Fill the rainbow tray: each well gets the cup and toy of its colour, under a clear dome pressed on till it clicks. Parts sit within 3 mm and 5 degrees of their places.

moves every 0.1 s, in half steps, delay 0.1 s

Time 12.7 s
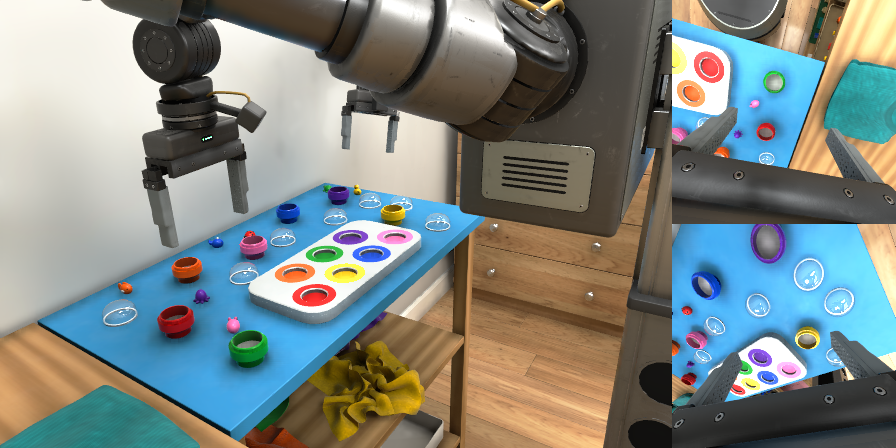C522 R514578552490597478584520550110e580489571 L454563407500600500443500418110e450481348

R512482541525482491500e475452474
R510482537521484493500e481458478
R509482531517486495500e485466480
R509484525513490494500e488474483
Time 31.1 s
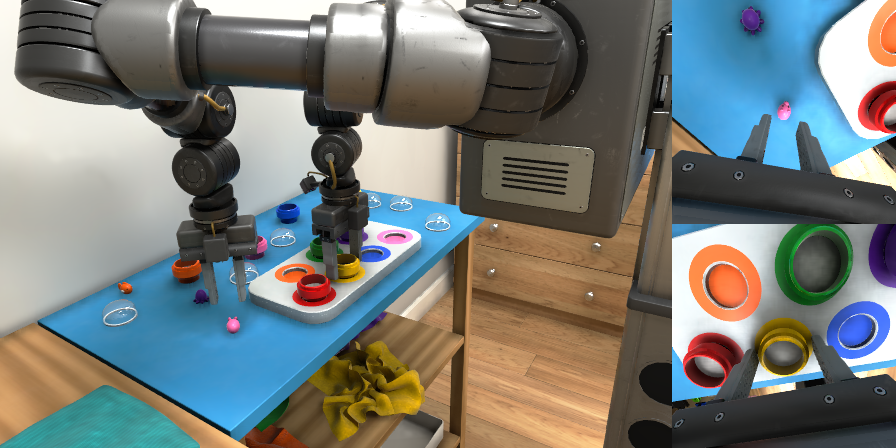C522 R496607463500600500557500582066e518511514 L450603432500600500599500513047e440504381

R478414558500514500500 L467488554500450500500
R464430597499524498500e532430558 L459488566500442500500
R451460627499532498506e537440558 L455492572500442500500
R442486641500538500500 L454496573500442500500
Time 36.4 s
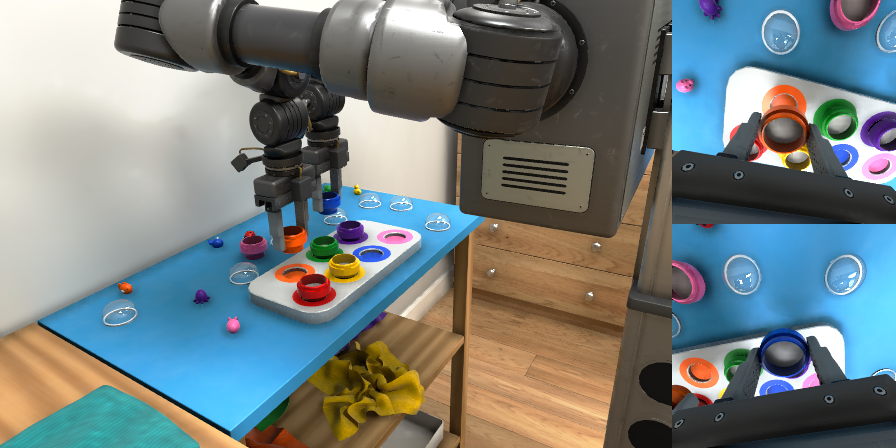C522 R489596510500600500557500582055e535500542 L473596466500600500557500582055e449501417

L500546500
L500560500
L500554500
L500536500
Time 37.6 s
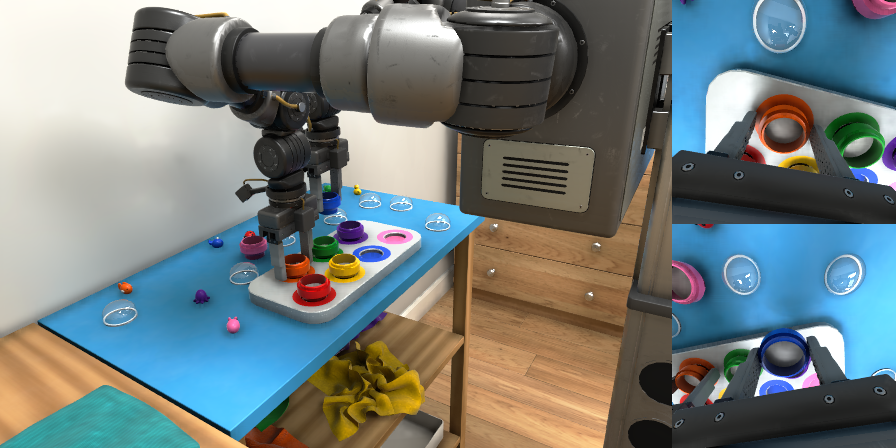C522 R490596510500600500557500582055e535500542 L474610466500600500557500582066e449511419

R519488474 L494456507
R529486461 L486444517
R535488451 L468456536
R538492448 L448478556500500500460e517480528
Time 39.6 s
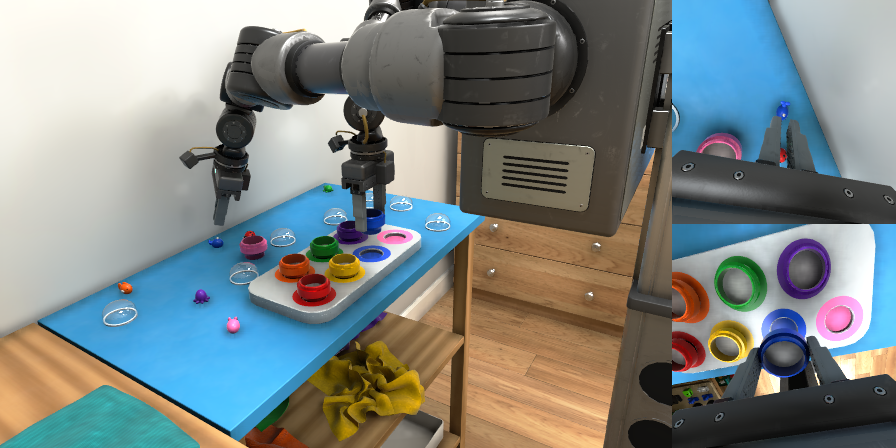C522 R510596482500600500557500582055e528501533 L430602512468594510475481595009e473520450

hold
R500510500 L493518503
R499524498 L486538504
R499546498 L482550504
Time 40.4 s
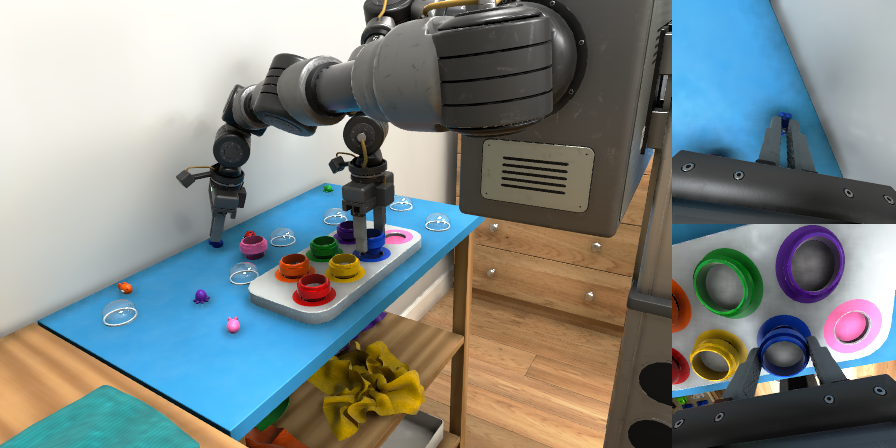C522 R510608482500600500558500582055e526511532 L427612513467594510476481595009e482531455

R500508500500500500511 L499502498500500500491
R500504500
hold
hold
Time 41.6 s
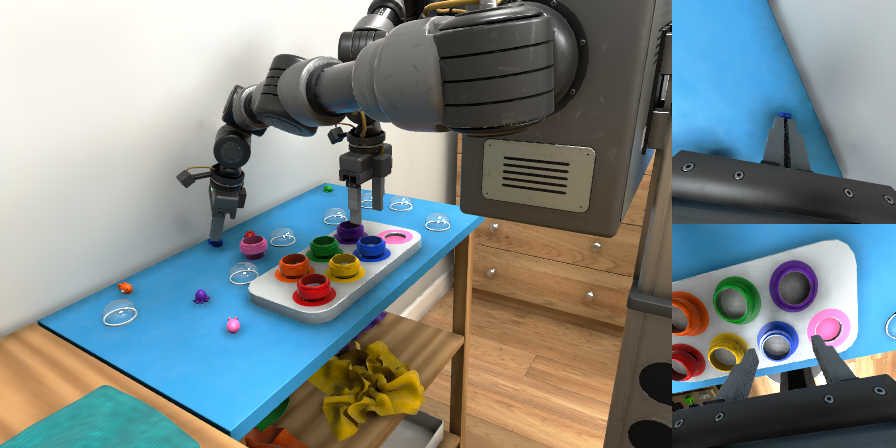C522 R508591493496600505561498579066e535495541 L427611512467594510476481595003e478527453

R482492598507508506500 L547456483499508498500
R486504587507508506500 L558454479499510498500
R481506596510510507500e536498537 L575454471498518496500
R479514615510512509500e539504539 L599456463497530497500
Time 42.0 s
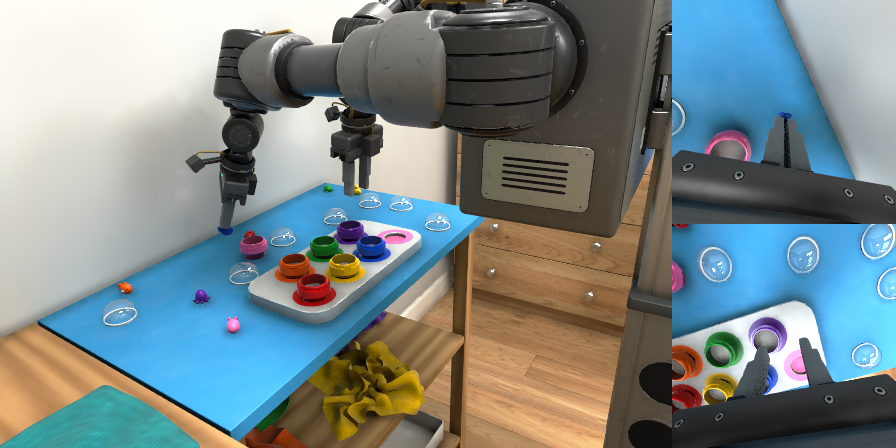C522 R504589514493599510566497575034e544494550 L437602509468594512481481596003e464516442

R476518629511512510500 L618458456495538498500
R477524639512512512500 L629462451495544498500e479440468
R476528642512512512500 L635472449496544495500e495434485
R475530640512512512500 L638480445496544495500e505446496
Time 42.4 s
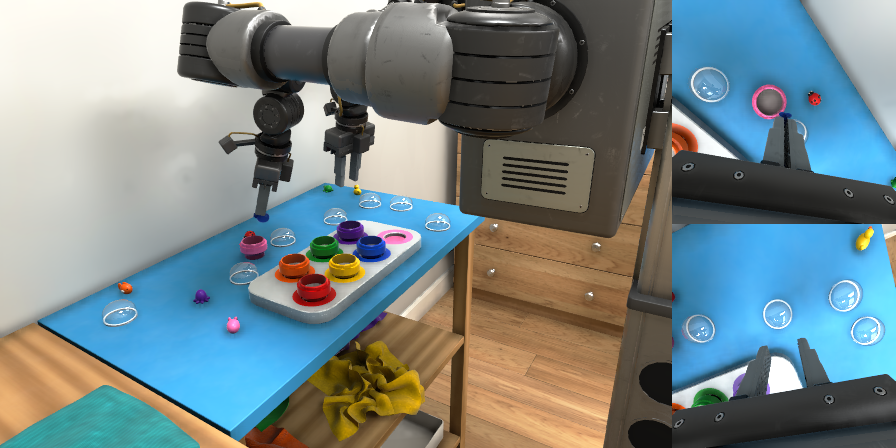C522 R499594542487597519573496568034e553498559 L462593500473594519509483598003e459504435

R474530643512514512500 L640486446497544497500e517450510
R474532643512514512500 L640496446497544499500e528462525
R474528638513512514500 L634504447498544501500e532480532
R476522624511512515500 L621512453498544501500e534498537
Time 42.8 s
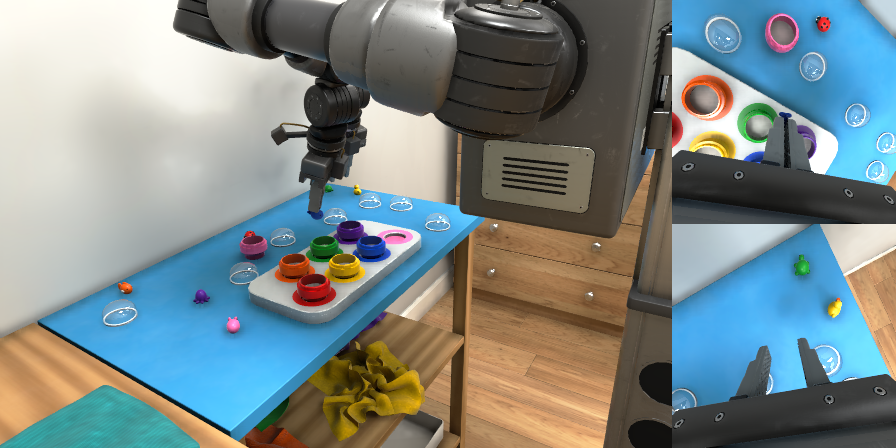C522 R494600571482594528579497561034e558505564 L490590489480595525539484591003e464496439

R480514598510510513500 L598516463498538501500
R485508566509506509500e506530508 L567516473498526501500
R490504537505504507500e508526508 L537512484500514500500
L515506494500506500500
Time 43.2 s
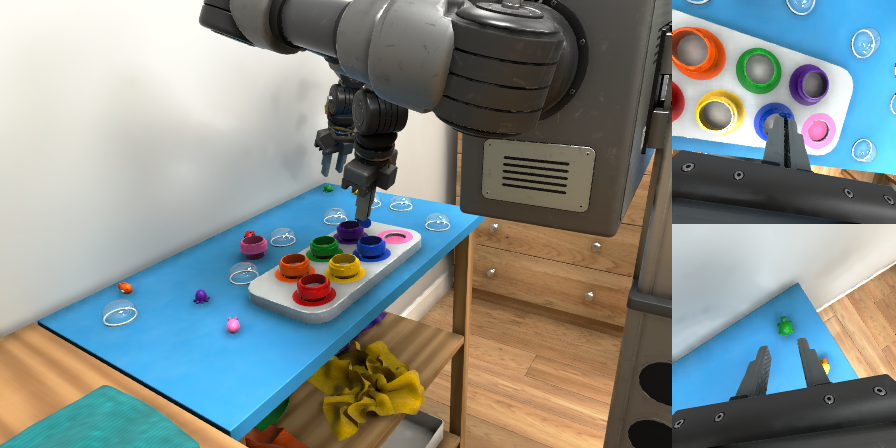C522 R490603590477591535583500556034e560511566 L508593482485595529559485579003e469498445

R496500502
hold
R499500498
hold
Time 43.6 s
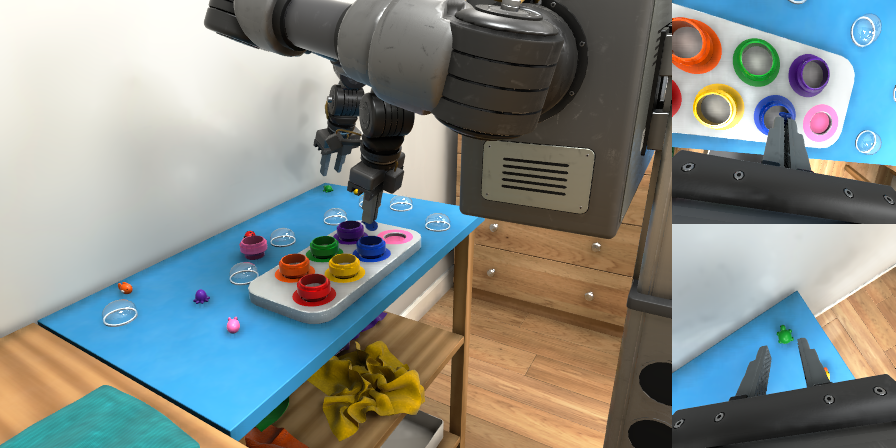C522 R490603591476591535583500555034e561511566 L509594482486595529560485578003e469498445

hold
R497510503 L500506500495500504500
R494520507 L500512500492500506500
R490540513 L502522499490502507500
R487550521 L502530499490502507500
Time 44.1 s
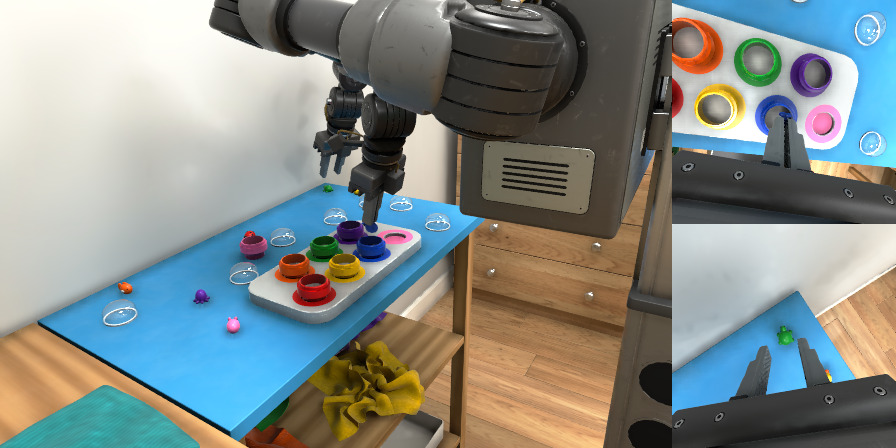C522 R489606592476591535583500555034e559514565 L509595482483595525561490579003e472499448

R488544518 L500534500492500508500
R491528510500498500500 L500532500493500505500
R495514504 L502524499
R499506503 L502516499
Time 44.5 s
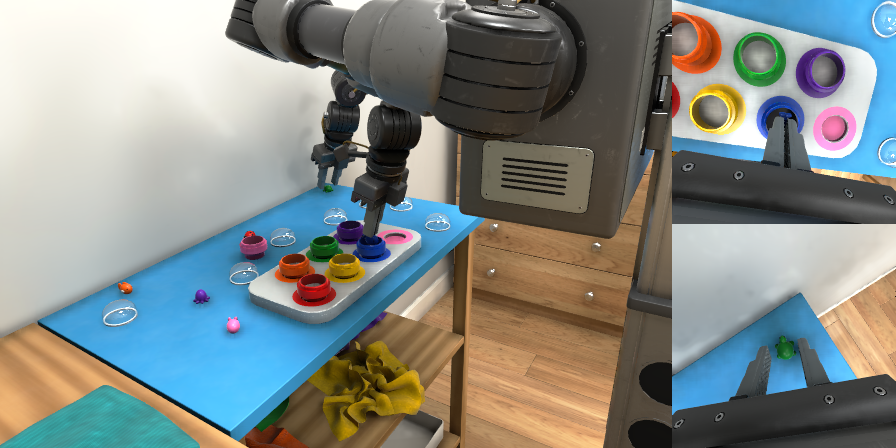C522 R487614595476591535583500556034e556520563 L509602482479596520562497579003e476504451

L499510498
R500502500500500500483 L499506498500500500510
L500502500500500500506
hold
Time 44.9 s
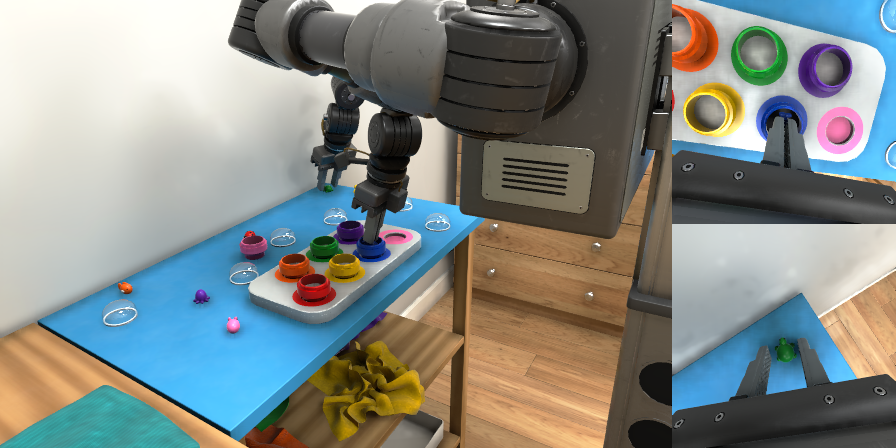C522 R487615595476591535583500556034e556520563 L509604482479596520562497579003e476505452

hold
hold
R500498500
hold
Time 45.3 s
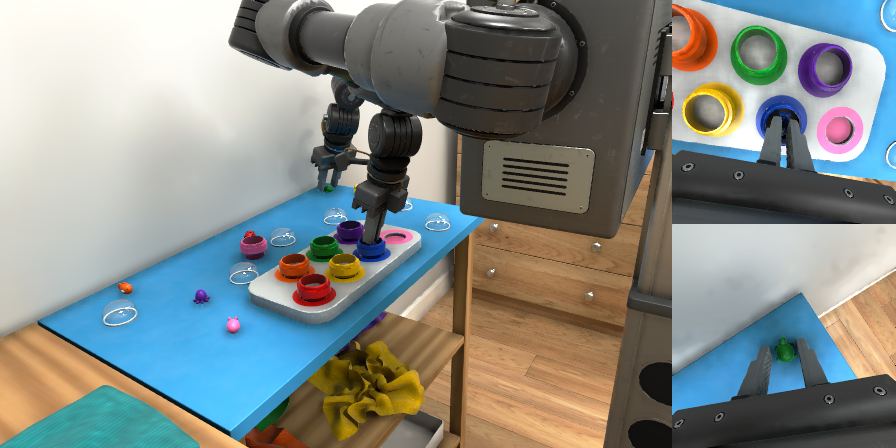C522 R487615595476591535583500556020e556520563 L509604482479596520562497579008e476505452

hold
R502498499 L500496500
R501484497 L500482500
R499470487500504500500 L495466498
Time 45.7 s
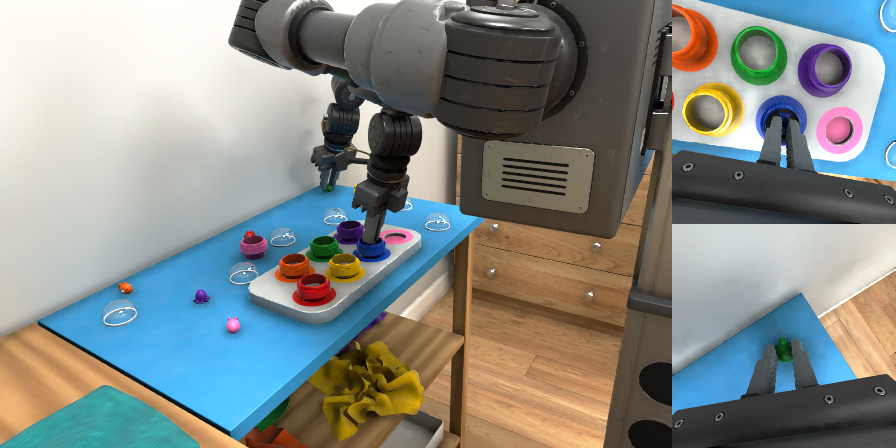C522 R487614595476591535583500556019e556519564 L509603482479596520562497579008e476504451

R498462451494516501500 L466454493501498502500
R499462409485534505500 L430452490501496502500
R497466381474560505500 L392466484501492502500e433464427
R499472369466584506500 L368484480502490504505
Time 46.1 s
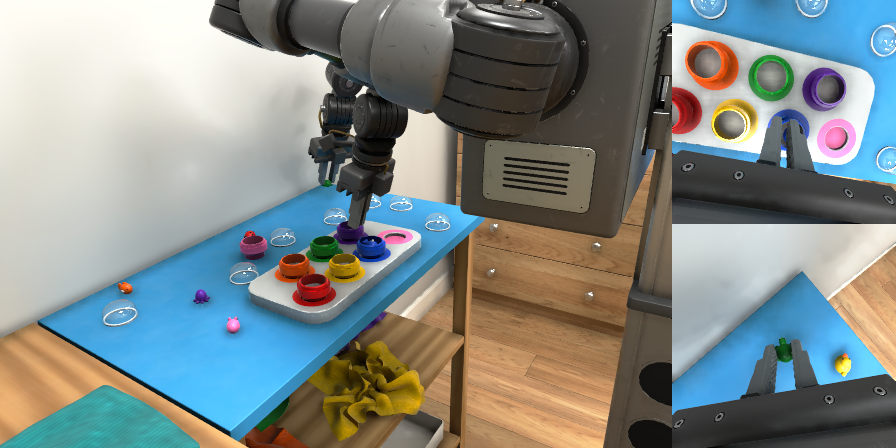C522 R487606580481593531594507534019e555515562 L497594480478595520559497580008e467496442

R498476363464596503500e451498465 L357498478501488506500
R501480364465600500500 L358502480501488506500
R500480362470602496500e438458444 L358504482501488506500
R504480360474604492500e432432432 L358506480502488505500
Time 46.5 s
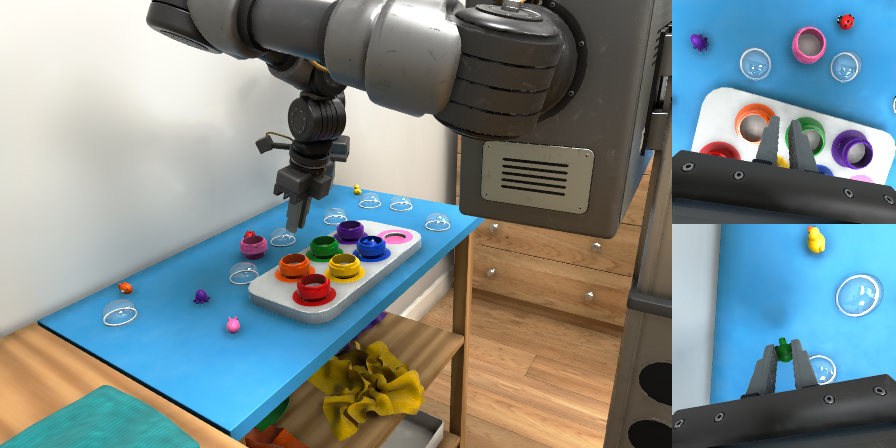C522 R487602552496599515593509464019e544513554 L467594476472594518552499585013e453497424

R503478363479602487500e438436429 L359508477502488505497
R503484363482602484500e447468434 L361510477502488505500
R503486363484602479500e448486431 L360512481502488505500
R503488363489602474500e448496427 L361514483502488505500
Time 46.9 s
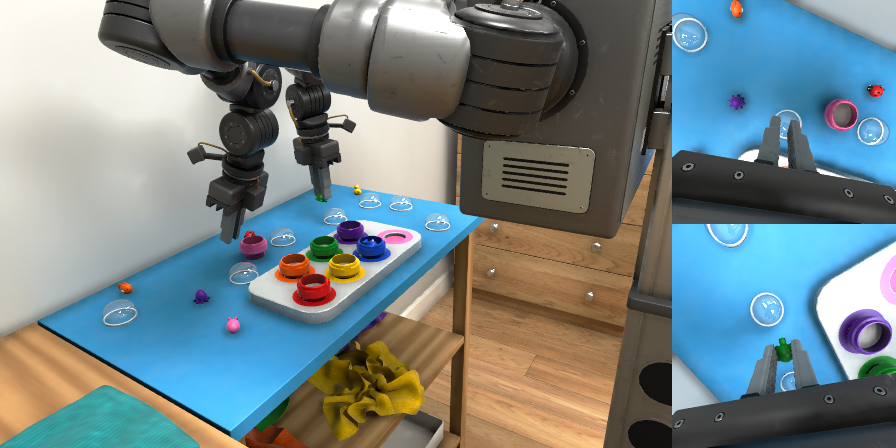C522 R487598523512599499544494410019e532504540 L437596472468593516545500589010e446500410

R503490363494602472500e451498423 L363516482502488505500
R501492364497600469500e456506425 L364520479502488505500
R503494374502596464500e460516430 L374522482503488507500
R503498394504586465500e468526438 L394520488503490507500
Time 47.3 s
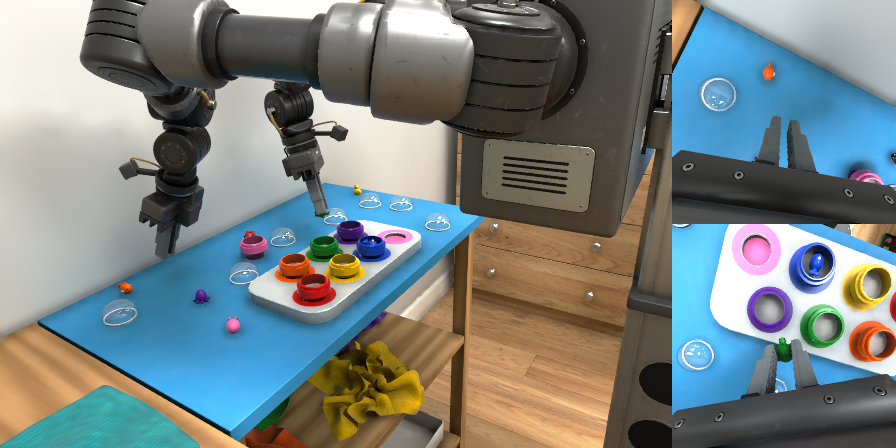C522 R487596496527595483473491404019e523505525 L409600467463592515537500593010e443506405

R503500422505566472500 L425518494502492505500e497536499
R501500453503542481500 L455510498e497530499
R501500478500520491500 L483504501501498502500
hold
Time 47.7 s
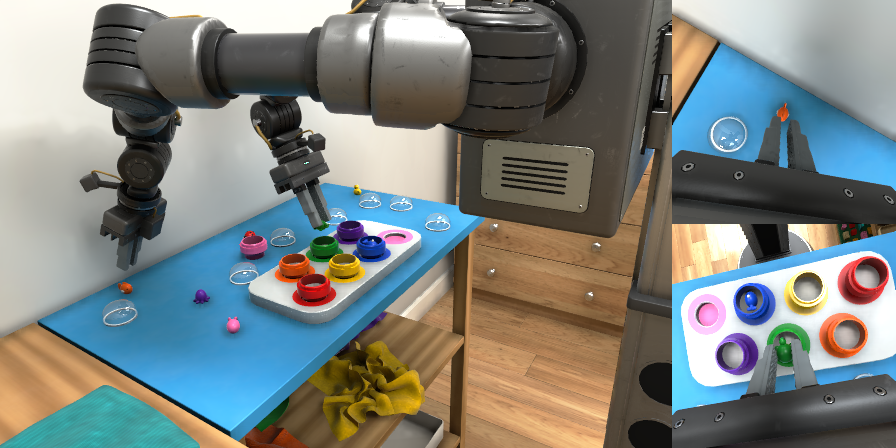C522 R487596484534591475441500419019e520509518 L397603466461591514533500594010e443511405

hold
L503500501
R500500500500500500500
R500506500 L496510502
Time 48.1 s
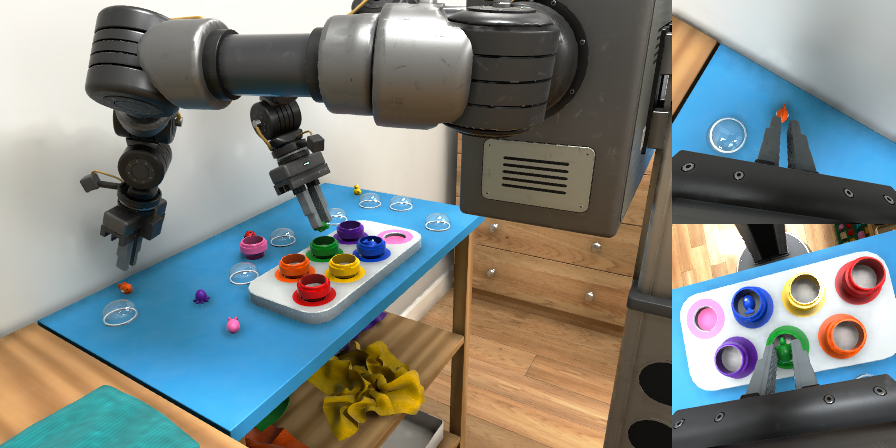C522 R487596484534591475441500419019e520509518 L397603466460591514533500594010e443511405

R501518502 L489524505
R501528502 L484538507
R501532502 L482544508
R498526501500502500500 L485534505
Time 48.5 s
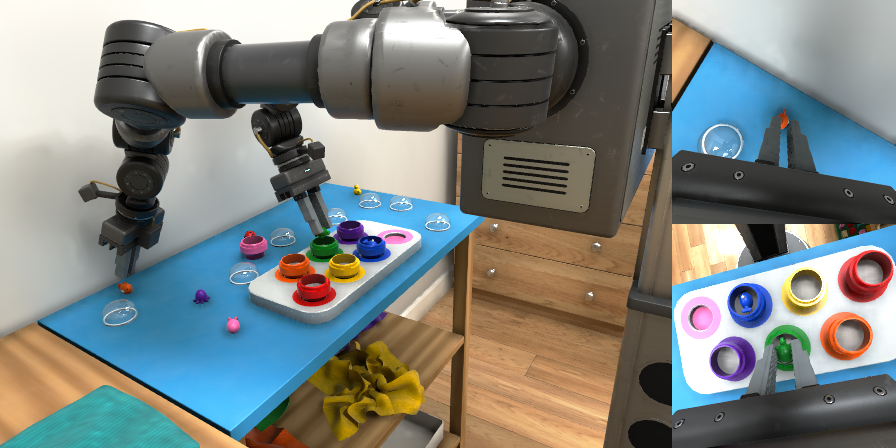C522 R487601484534591475441500419019e519513518 L394610467461591514533500594010e444517408

R500516500 L493518503
L498504501
R502500499
R500500500500500500506 L500500500498500501490
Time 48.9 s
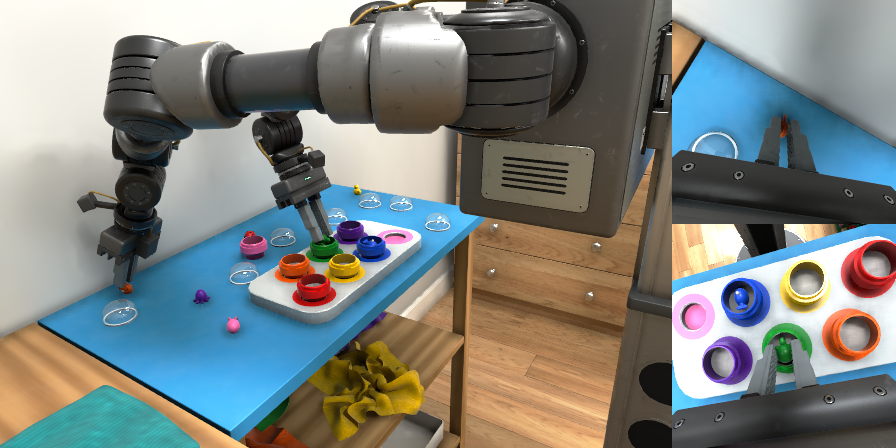C522 R487603484534591475440500420019e519514517 L393612468460591514533500594010e445519409

hold
hold
hold
L502502499
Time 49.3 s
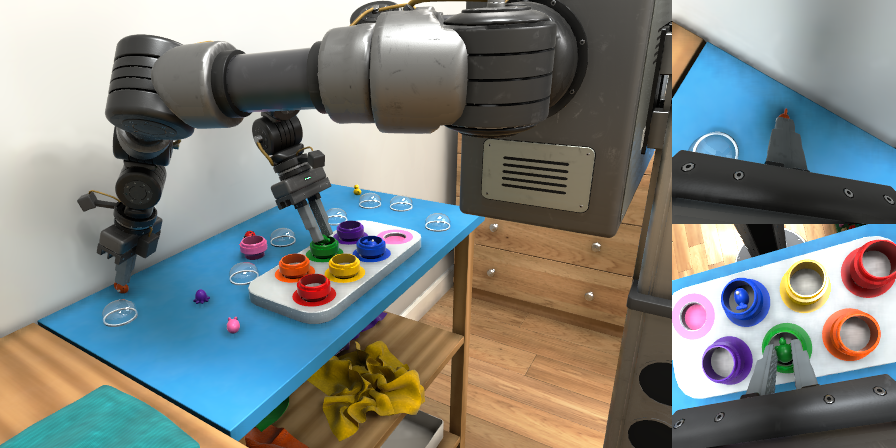C522 R487603484534591475440500420019e519514517 L393612468460591514533500594000e445519410

hold
hold
hold
R500492500 L500494500
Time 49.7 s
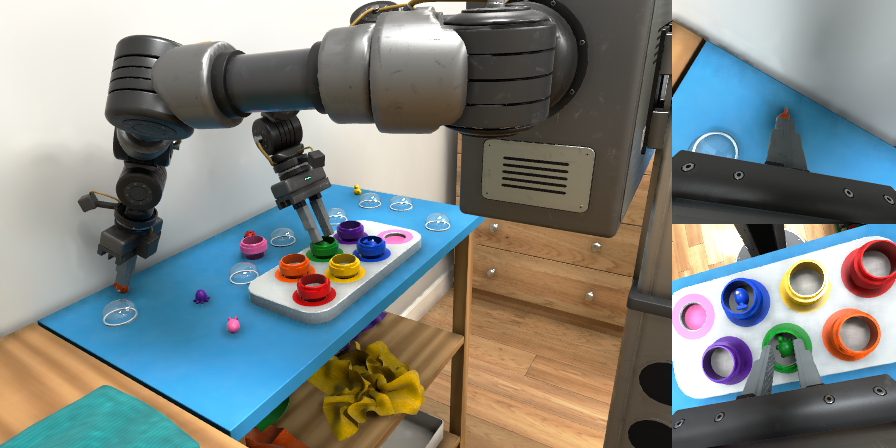C522 R487603484534590475440500420025e519514517 L393612468460591514533500594000e445519410

R500480500 L500480500
R500472500500500500505 L500470500
R502472499 L500468500
R502480499 L500476500
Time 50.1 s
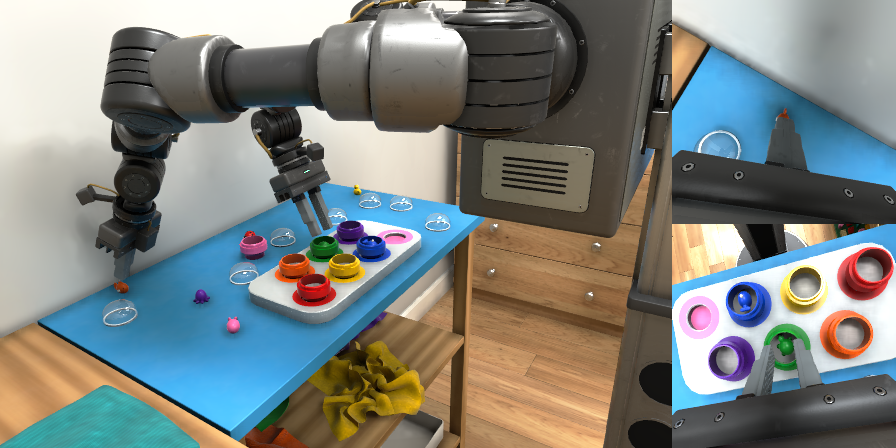C522 R487598484534591475440500420030e520511518 L393607468460591514533500594000e444516409

R500490500
hold
hold
hold
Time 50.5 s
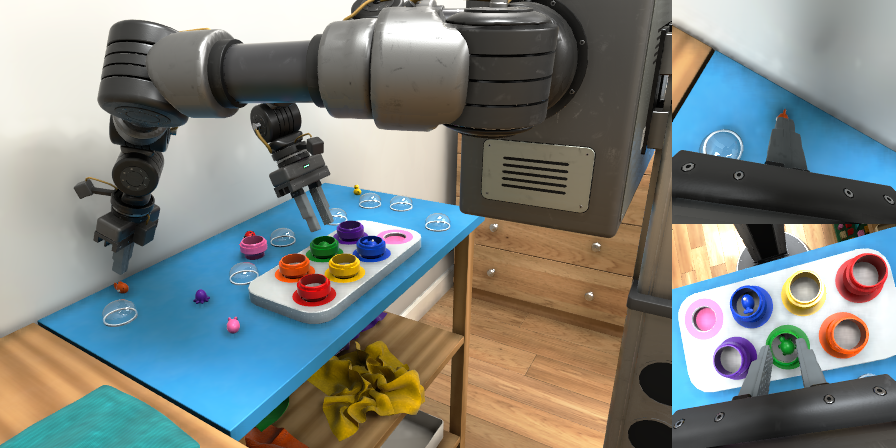C522 R487597484534590475440500420030e520510518 L393606468460591514533500594000e444515409

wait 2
R500502500501492508470
R500506500504482518500
R503512501509466529500
R503518501513454540500
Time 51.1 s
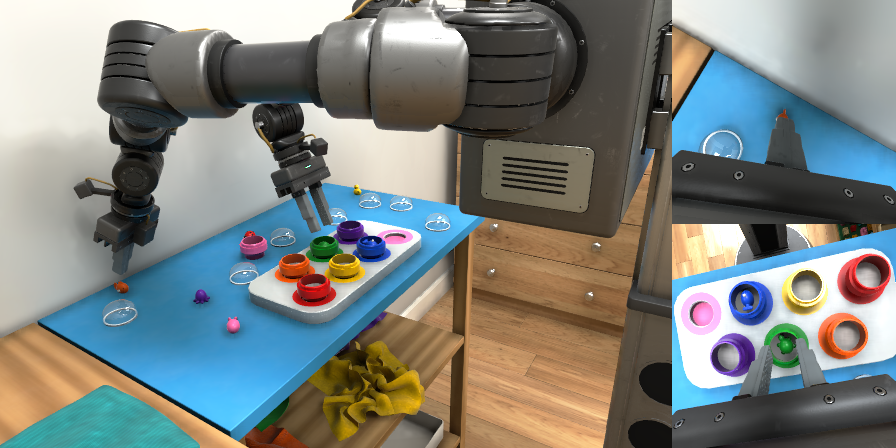C522 R487598484528594479448497415021e521509522 L393606468460591514533500594000e444515409

R501518497515448544500
R501514497517452538500
R502514499514464527500e503482501
R500514500509478516500
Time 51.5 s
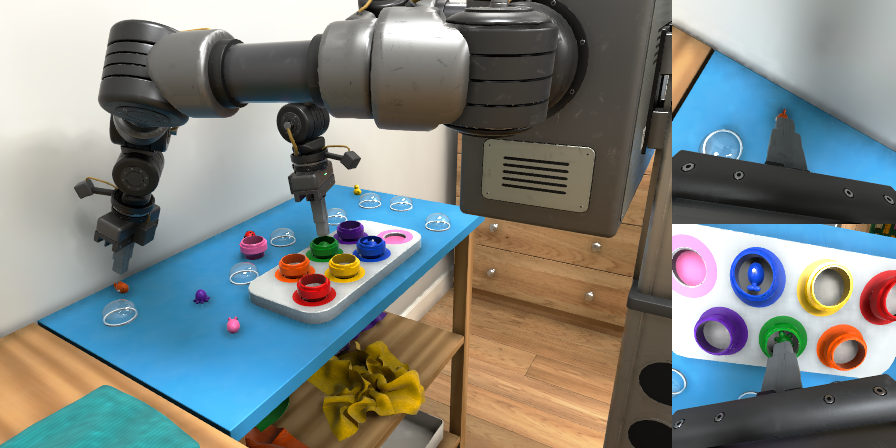C522 R488602484505600497482498402000e523505525 L393606468460591514533500594000e444515409

R500514500506490508500
R500512500
R501510502500500500500
R500506500
